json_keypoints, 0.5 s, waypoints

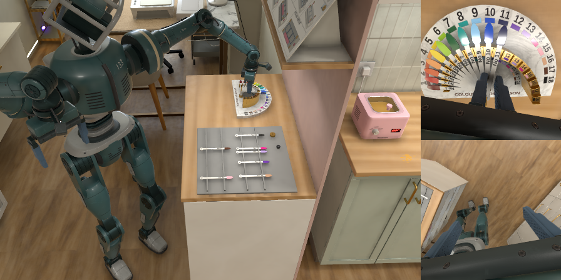R 375 -300 506, 0 0 -100, 0 -100 0, 110. L 185 733 68, 0 0 -100, 51 -86 0, 14. Base. Camera 1137 -554 1191, -51 53 -68, 73 68 -1
{"right": {"points": [375.2, -300.1, 626.1, 375.1, -234.9, 506.2, 375.2, -364.9, 506.1]}, "left": {"points": [184.9, 733.5, 188.3, 193.3, 718.5, 68.3, 176.1, 747.7, 68.2]}, "base": [0.0, 0.0, 0.000]}

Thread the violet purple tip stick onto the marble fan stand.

{"right": {"points": [375.1, -300.5, 626.1, 375.0, -235.4, 506.2, 375.1, -365.4, 506.1]}, "left": {"points": [191.4, 725.5, 205.7, 203.7, 703.6, 85.8, 178.3, 746.6, 85.7]}, "base": [-0.2, 0.0, 0.000]}
